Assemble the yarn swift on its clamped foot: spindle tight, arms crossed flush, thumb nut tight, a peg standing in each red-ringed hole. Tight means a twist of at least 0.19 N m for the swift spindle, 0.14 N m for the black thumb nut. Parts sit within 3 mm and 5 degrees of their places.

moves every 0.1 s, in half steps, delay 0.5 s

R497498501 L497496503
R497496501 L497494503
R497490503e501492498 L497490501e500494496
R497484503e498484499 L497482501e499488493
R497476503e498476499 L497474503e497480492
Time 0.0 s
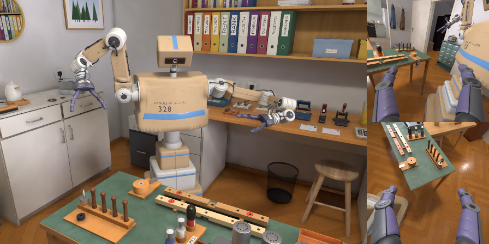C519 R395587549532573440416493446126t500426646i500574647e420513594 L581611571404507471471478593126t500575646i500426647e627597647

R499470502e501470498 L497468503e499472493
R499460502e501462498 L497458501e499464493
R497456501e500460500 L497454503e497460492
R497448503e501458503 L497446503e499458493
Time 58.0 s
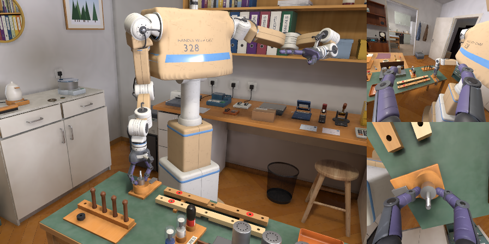C519 R459651499500600500424500435030t500477646i500524646e457570563 L623527548416507446446478581126t500575646i500426647e644516627

R497488501i500494501
R497468501
R498454499
R503454499
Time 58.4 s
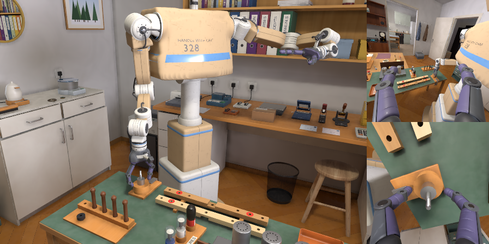C519 R459651499500600500424500435071t500457646i500545646e457570563 L623527548416507446446478581126t500575646i500426647e644516627

R511464494496498498500i500499500
R526480485492496499500
R540490475490492498500
R555496471487490495500
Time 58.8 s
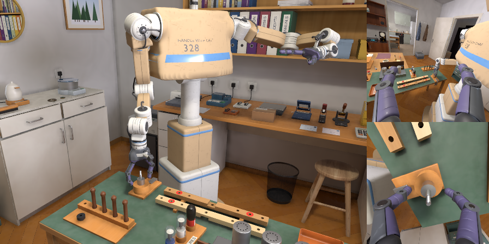C519 R459647499500600500424500435069t500457646i500543647e455570565 L623527548416507446446478581126t500575646i500426647e644516627

R562500471485488494500
R565500473485488494500
R564500475486488492500
R564502476485488489500
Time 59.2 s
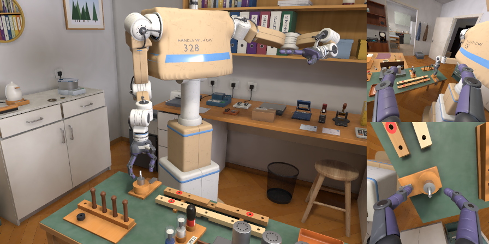C519 R464640497500600496425497434069t500457646i500542647e452570564 L623527548416507446446478581126t500575646i500426647e644516627

R563502478486488488500
R562500480488488487500
R560500481488488487500e528498494
R560502481489488485500e515500491
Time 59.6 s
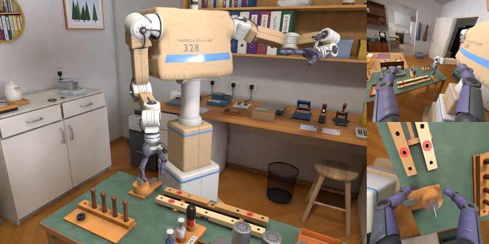C519 R478640490504599486431493428069t500457646i500542647e454570561 L623527548416507446446478581126t500575646i500426647e644516627

R557500482492488484500e506502485
R556500484492488484500e511502483
R554502485492488482500e510502480
R554502485494486482500e514502477
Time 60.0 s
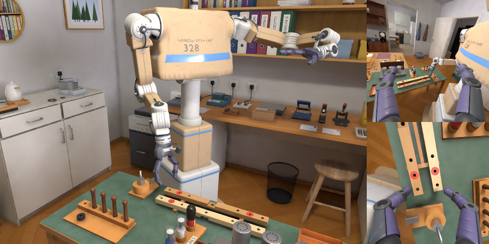C519 R490641486513597479436492423069t500457646i500542647e460570561 L623527548416507446446478581126t500575646i500426647e644516627

R552502484497486481500e521500474
R551502486497488481500
R544500488498488484500
R534500490499490487500
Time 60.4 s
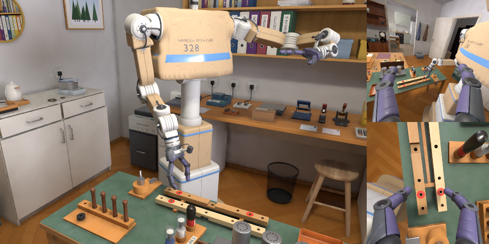C519 R505642481527593473443493418069t500457646i500542647e463571557 L623527548416507446446478581126t500575646i500426647e644516627

R523504492500494489500
R513514495
R505516498
R500508500
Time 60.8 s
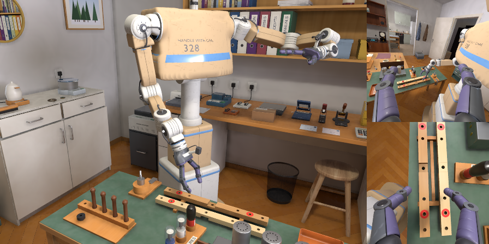C519 R517643478541587474451497413069t500457646i500542647e467570551 L623527548416507446446478581126t500575646i500426647e644516627

hold
hold
hold
R502516501500498500500t500505500i500495500
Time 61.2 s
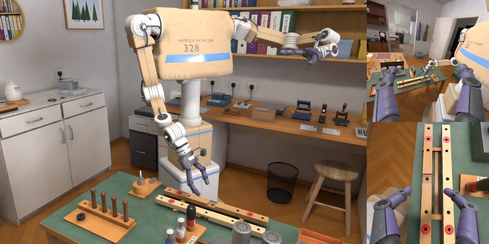C519 R523645477547585476454500411069t500457646i500542647e469570548 L623527548416507446446478581126t500575646i500426647e644516628

R507536499
R509548495t500505500i500495500
R509548495t500505500i500495500
R506540496t500505500i500495500
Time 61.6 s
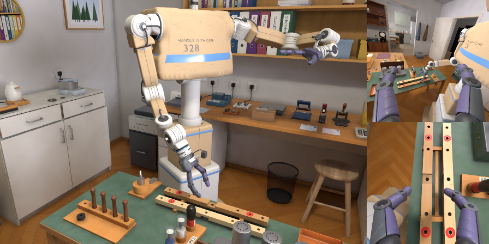C519 R523645477547585476454500411069t500457646i500542647e469570547 L623527548416507446446478581126t500575646i500426647e644516628

R505526498t500505500i500495500
R500510500t500505500i500495500
R497500501501500498500t500505500i500495500
Rt500505500i500495500
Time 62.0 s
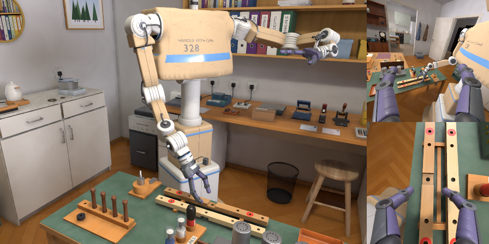C519 R525654476547585476455500411059t500462646i500538647e470570543 L623527548416507446446478581126t500575646i500426647e644516628

Rt500505500i500495500
Rt500505500i500495500
Rt500505500i500495500
Rt500505500i500495500
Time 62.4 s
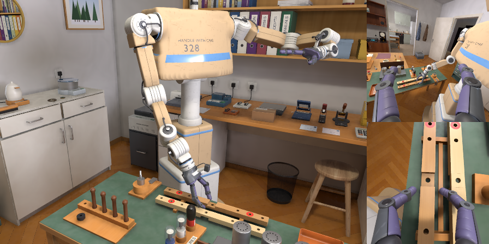C519 R526659475547585476455500411047t500468646i500532647e471569537 L623527548416507446446478581126t500575646i500426647e644516628

Rt500505500i500495500
Rt500505500i500495500
Rt500501500i500499500
Rt500511496i500484494
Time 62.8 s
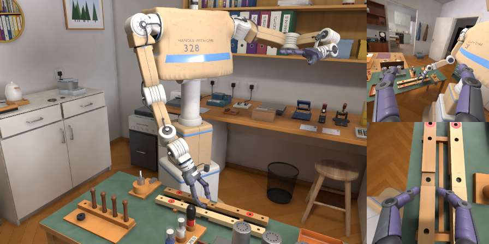C519 R526659475548585476455500411033t500475646i500525647e471569536 L623527548416507446446478581126t500575646i500426647e644516628

Rt500521490i500469485
R497494501t500529485i500459477
R497480501t500527486i500461478
R497464501t500527487i500460478
R497448501
R493444506498502499500
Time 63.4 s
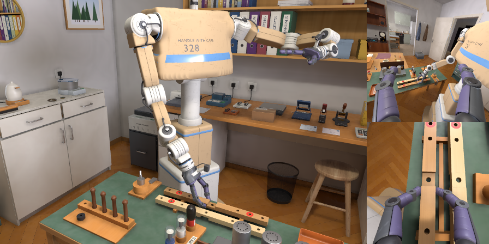C519 R526659475548585477455501411024t500480646i500521646e471569536 L623527548416507446446478581126t500575646i500426647e644516628

R472448515498510499500
R450458527498518499500e467506564
R429462540499528497500e447502578
R418462546499532497500e441496586
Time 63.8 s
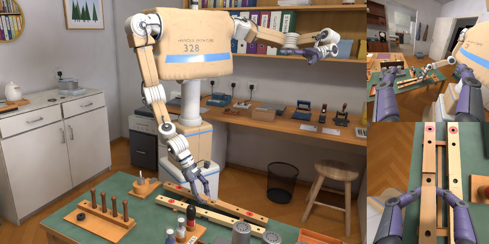C519 R526654475548585476455500411023t500481645i500521646e470569539 L623527548416507446446478581126t500575646i500426647e644516628

R415462549497536497500e438488587
R412464551497536497500e435480584
R412466552497536497500e442470584
R409468553497536497500e443462580
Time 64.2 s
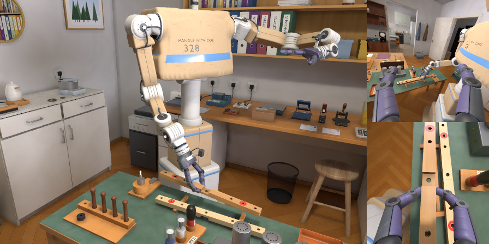C519 R516643481544584470444500417023t500481645i500521646e463570556 L623527548416507446446478581126t500575646i500426647e644516628

R409472553497536497500e449456576
R408476555498536499500e451452571
R412484552498534499500e460450561
R416490552498530499500e475448557
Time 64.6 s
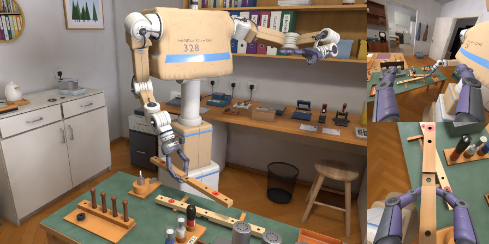C519 R500636490537583459426500432023t500481645i500521646e453568571 L623527548416507446446478581126t500575646i500426647e644516627

R433494542498524499500e492458546
R450498532498518499500e499470534
R473510517498510499500e503488514
R488518508e504500502
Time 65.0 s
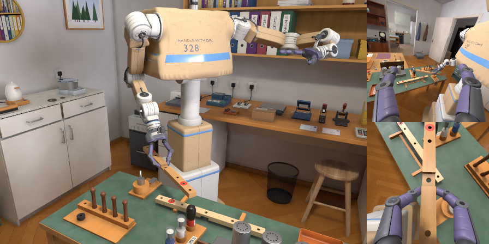C519 R478630503525582449410501457023t500481645i500521646e439556591 L623527548416507446446478581126t500575646i500426647e644516627

R495512502e503504497
Re503502499
hold
hold
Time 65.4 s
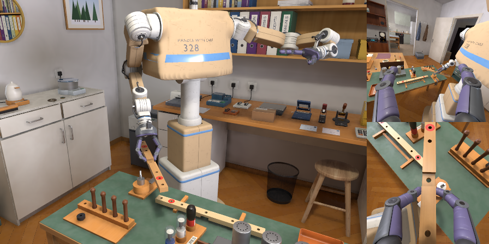C519 R468631510518581445405501470023t500481645i500521646e438549598 L623527548416507446446478581126t500575646i500426647e644516627

R483500493499502502500
R467500486
R459500483498502499500
R457502483498504499500
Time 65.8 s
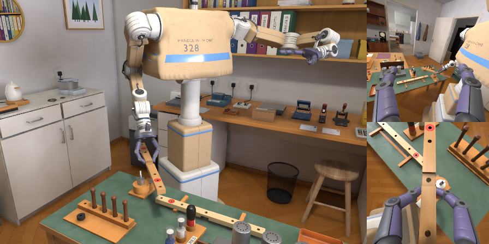C519 R467633510518581445405501470023t500481645i500521646e438550597 L623527548416507446446478581126t500575646i500426647e644516627

R470506488
R484510496
R494506500
hold
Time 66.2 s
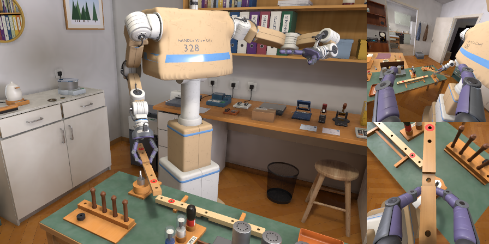C519 R463633508516581444404500471023t500481645i500521646e436550596 L623527548416507446446478581126t500575646i500426647e644516627

hold
hold
R496500500
R496504498499498497500
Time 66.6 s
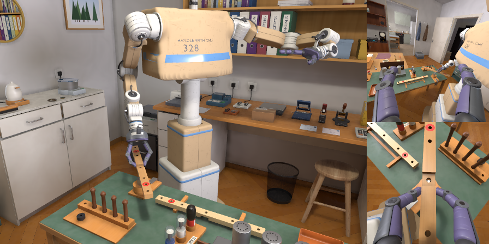C519 R458635506516581443404500473023t500481645i500521646e433551594 L623527548416507446446478581126t500575646i500426647e644516627

R496506498
R496508500
R497508501
R497508501
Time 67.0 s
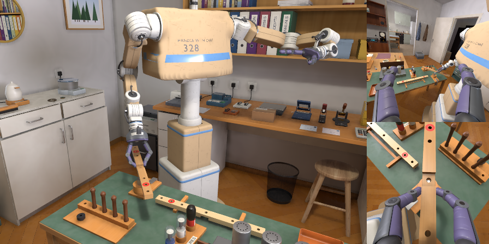C519 R458635506516581443404500473023t500481645i500521646e432551594 L623527548416507446446478581126t500575646i500426647e644516627

R497508501
R497510501
R497510501
R498508499
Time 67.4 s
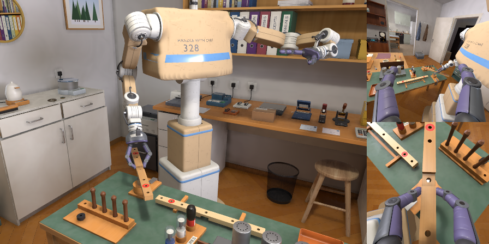C519 R458637505517581443404500472023t500481645i500521646e432552593 L623527548416507446446478581126t500575646i500426647e644516627

R498508499
R497510501
R498496499
R498492499
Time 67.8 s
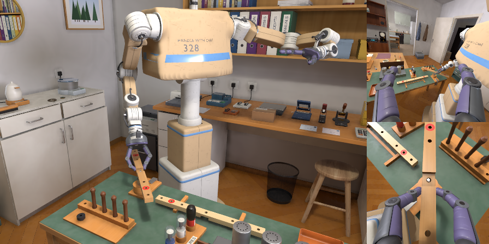C519 R458640505517581443404501472023t500481645i500521646e432553592 L623527548416507446446478581126t500575646i500426647e644516627

hold
hold
hold
hold
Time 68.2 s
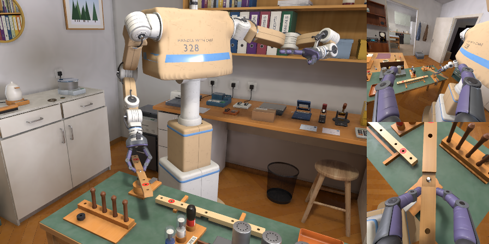C519 R458641506517580443404500472023t500481645i500521646e433553591 L623527548416507446446478581126t500575646i500426647e644516627

hold
R499498502502500501500
R501496503504500502500
R499498502
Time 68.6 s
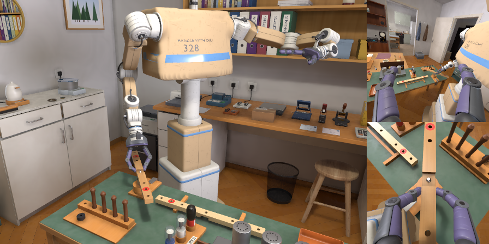C519 R458640505517581443404501472023t500481645i500521646e433553591 L623527548416507446446478581126t500575646i500426647e644516627

hold
R496498500
R496498500
R496500498
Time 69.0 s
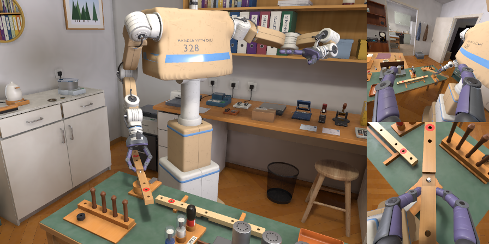C519 R458640506516582444404500472023t500481645i500521646e433553591 L623527548416507446446478581126t500575646i500426647e644516627

hold
R500498500
hold
R499498502
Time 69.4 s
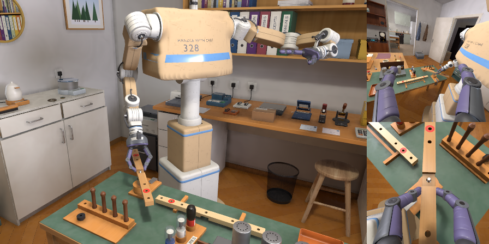C519 R458640506516582445404500472023t500481645i500521646e433553591 L623527548416507446446478581126t500575646i500426647e644516627

R499500502
R497504501
R497506501
R497506501
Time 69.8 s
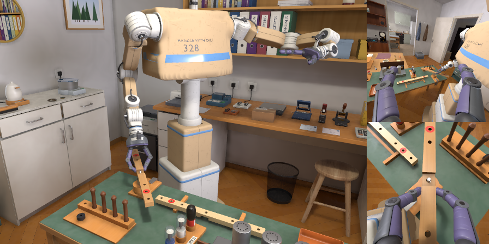C519 R458640505516582445404500472023t500481645i500521646e433553591 L623527548416507446446478581126t500575646i500426647e644516627

R497508501
R497508501
R497506501
R498506499
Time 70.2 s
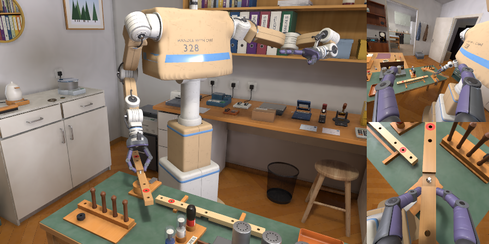C519 R458642506516582445404500472023t500481645i500521646e433554591 L623527548416507446446478581126t500575646i500426647e644516627

R497506501t500526488i500459477
R497506501
R497504501
R497502501
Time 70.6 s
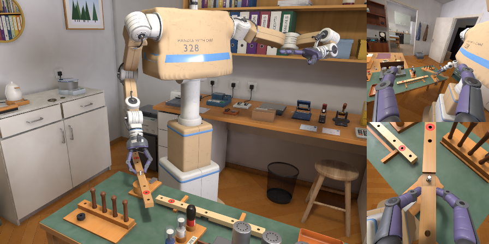C519 R458643506516582445404500472023t500481645i500521646e433554590 L623527548416507446446478581126t500575646i500426647e644516627

hold
hold
Rt500516494i500473489
Rt500503499i500495499
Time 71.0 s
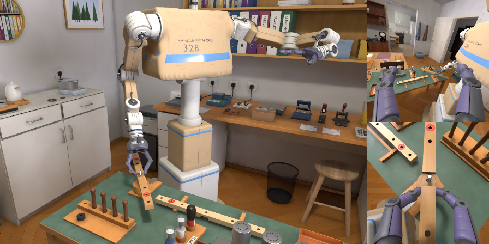C519 R458645506516582445404500472023t500481645i500521646e434555589 L623527548416507446446478581126t500575646i500426647e644516627

Rt500498500i500501500
Rt500497500i500504500
Rt500492500i500507500
R498500499t500477500i500521500
Rt500480500i500518500
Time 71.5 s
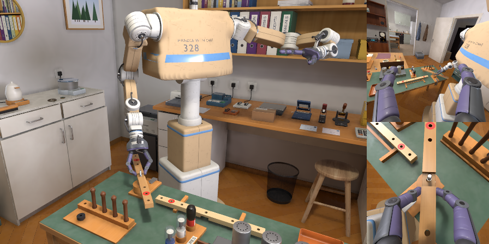C519 R458645506516582445404500472024t500481645i500521646e434555589 L623527548416507446446478581126t500575646i500426647e644516627

Rt500487500i500512500
Rt500497500
hold
R497490503
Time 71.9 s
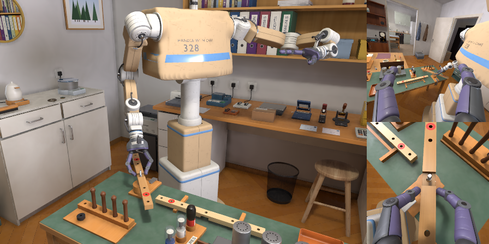C519 R458645506516582445404500472043t500470646i500530646e434555589 L623527548416507446446478581126t500575646i500426647e644516627

R494470508
R493452512
R495436513
R495434511
R495446507
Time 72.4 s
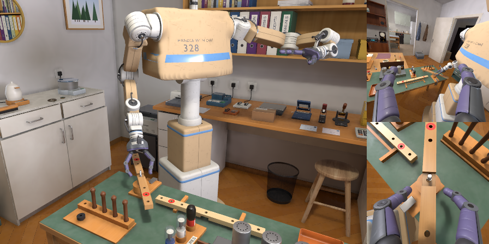C519 R458645506516582445404500472067t500457646i500541646e434555590 L623527548416507446446478581126t500575646i500426647e644516627

R497466501
R498484499
hold
hold
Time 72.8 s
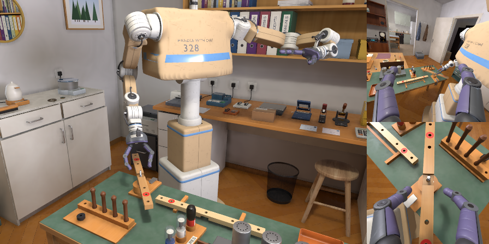C519 R457634508516582445404500472067t500457646i500541646e432549596 L623527548416507446446478581126t500575646i500426647e644516627

hold
B503505503
B509516511
B517529519
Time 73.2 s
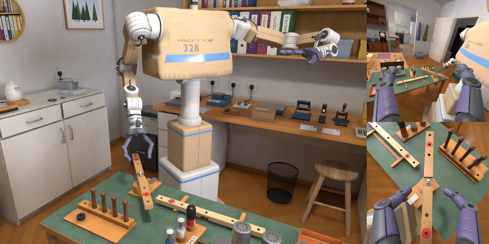C519 R457628508516582445404500472067t500457646i500541646e431547597 L623527548416507446446478581126t500575646i500426647e644516627

B523540526
B526547531
B528550533
B527549531
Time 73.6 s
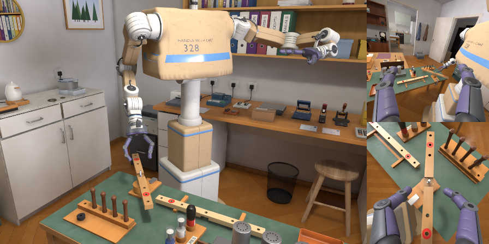C519 R460628508518582445404501471067t500457646i500541646e434547597 L625526550417507445445478580126t500575646i500426647e647516629

B524543528
B520534523
B513523515
B506511507
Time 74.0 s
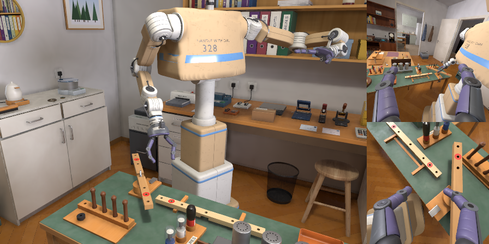C519 R492628505522582447407500462067t500458646i500541646e456547591 L652527561422507437438478575126t500575646i500426647e665516642

hold
hold
hold
hold
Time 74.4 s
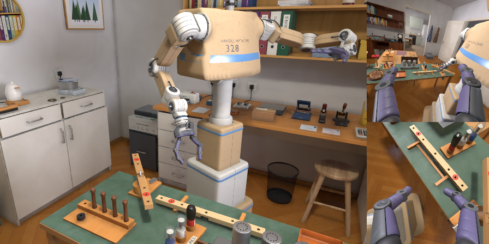C519 R513628505525582448410500456067t500457646i500541646e470547588 L671527572426507433433478571126t500575646i500426647e677516652

hold
hold
hold
hold
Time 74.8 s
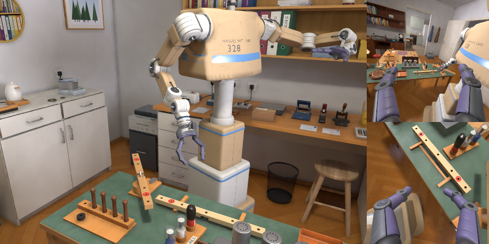C519 R514628505526582448410500456067t500457646i500541646e473547588 L671527572427507432433478571126t500575646i500426647e679516654

hold
R499504482502492501500
R498508462502484501500
R495514439504474502500
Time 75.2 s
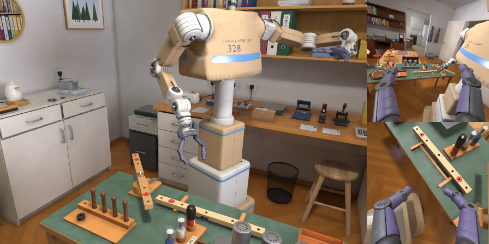C519 R515628505526582448410500456067t500457646i500541646e474547588 L672527573427507432433478571126t500575646i500426647e679516654

R492518425506468502500
R493520417506464502500
R494520415505462504500
R494520415505462504500
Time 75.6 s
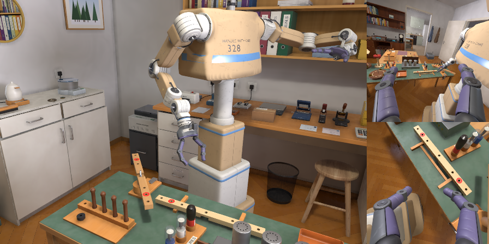C519 R515629501528582450413500451067t500457646i500541646e470549582 L672527573427507432433478571126t500575646i500426647e679516654

R495520418505464504500
R495518422505466504500
R494518430504470506500
R495520448503478503500
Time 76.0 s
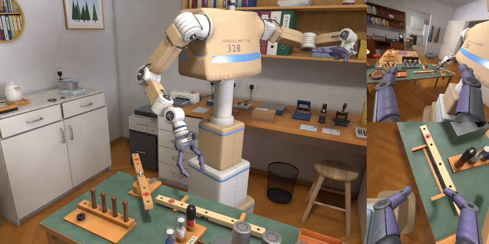C519 R515634484538584462429500430067t500457646i500541646e460554556 L671527572427507432433478571126t500575646i500426647e679516654

R497522466501484503500
R500526485
R502528494
R502516501
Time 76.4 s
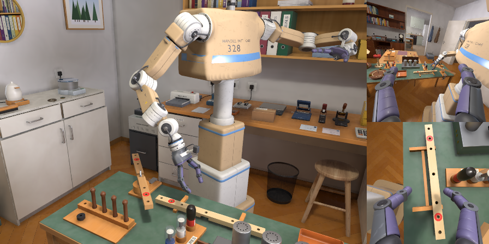C519 R514639467543587475448500414067t500458646i500541646e461555530 L671527572427507432433478571126t500575646i500426647e679516654

hold
hold
R499498502
R500502500t500505500i500495500
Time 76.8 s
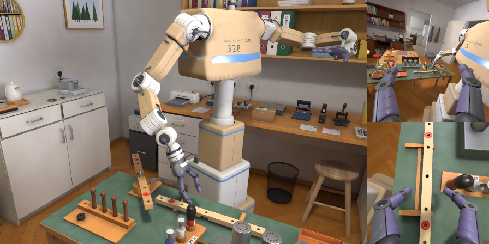C519 R514645462543587478455500411067t500458646i500541646e465556522 L671527572427507432433478571126t500575646i500426647e679516654

R504516500
R509534499t500505500i500495500
R512546498t500505500i500495500
R512548496t500505500i500495500
R510540497t500505500i500495500
